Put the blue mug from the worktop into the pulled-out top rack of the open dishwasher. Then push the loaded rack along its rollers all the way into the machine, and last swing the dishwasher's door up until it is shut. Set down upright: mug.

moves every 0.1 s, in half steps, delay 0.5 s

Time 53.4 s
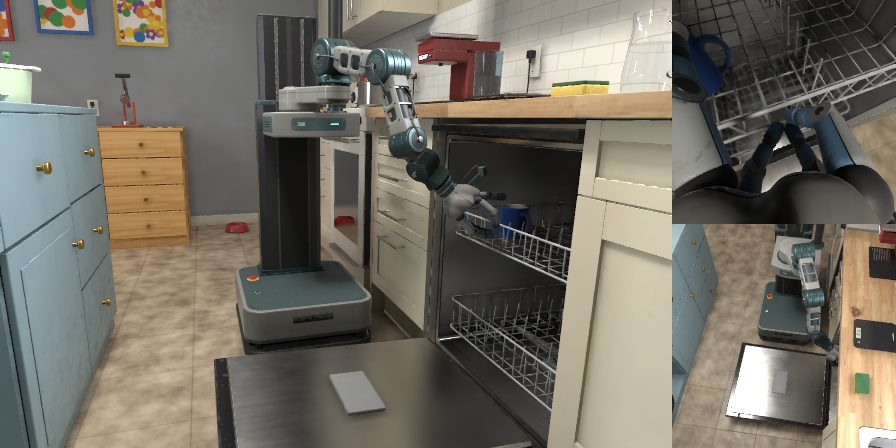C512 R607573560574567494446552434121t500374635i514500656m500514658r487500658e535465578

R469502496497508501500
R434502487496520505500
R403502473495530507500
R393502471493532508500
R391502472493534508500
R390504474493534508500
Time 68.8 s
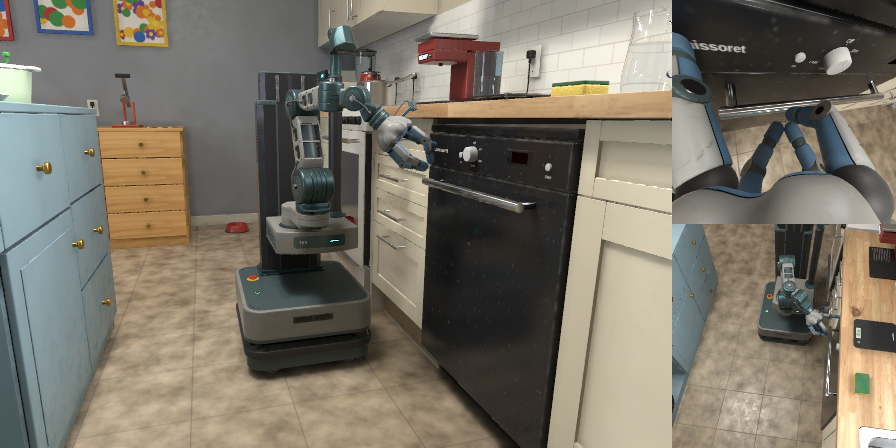C512 R562528573572566481454524414120t500375637i516500658m500514658r487500658e473488639

R450500485503502508500t500549521i554500501m500561500r439500500
R421498477504504512500t500530515i566500498m500569499r431500498
R407498474503506514500t500503504i548500497m500551497r449500496
R407498474506506513500i530500497m500529497
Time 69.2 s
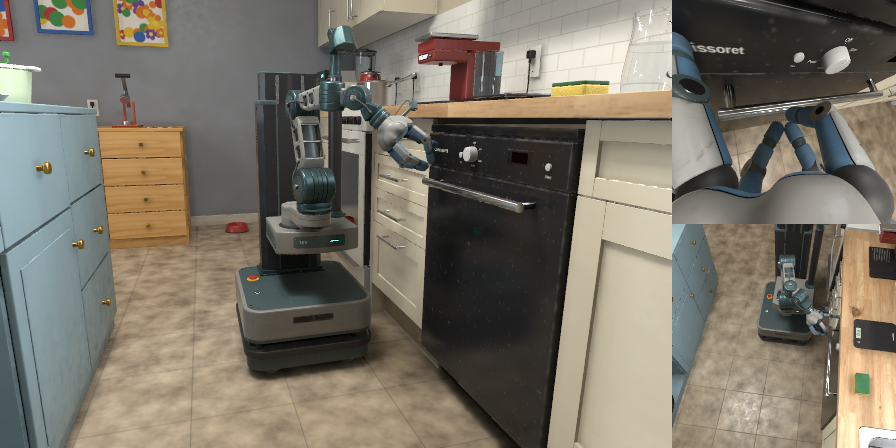C512 R562528573572567479453524415120t500374636i516500658m500514658r487500658e473488640

R415500475506506513500i513500498
R425500477504504512500
R438500482503502510500
R458500488503502508500
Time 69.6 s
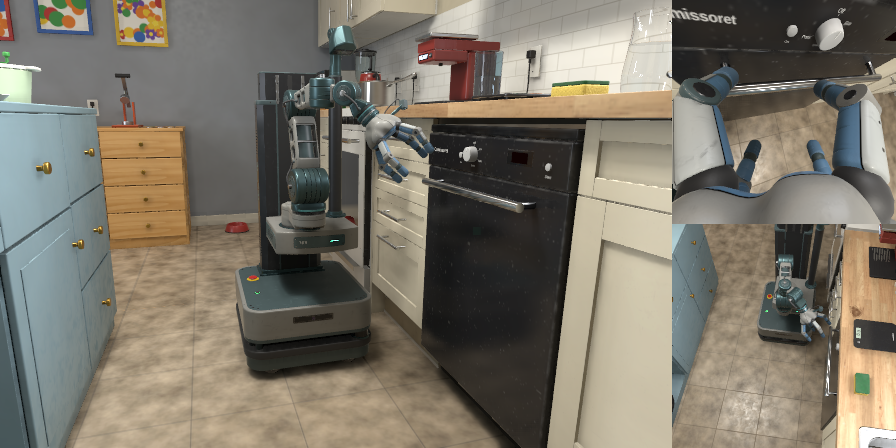C512 R550528570567571479450523417142t500414657i573500660m500574660r426500660e471488640

R481500495
hold
hold
R500500500
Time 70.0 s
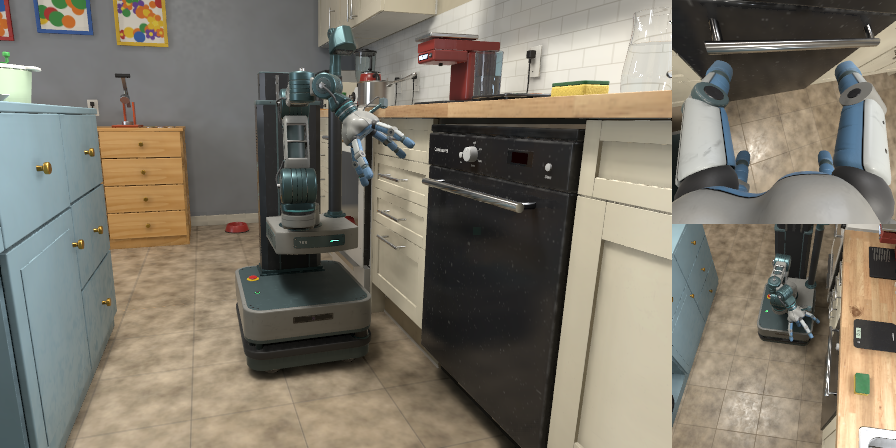C512 R532528565560577479444520419160t500406658i593500658m500594658r407500657e466488637

hold
hold
hold
hold
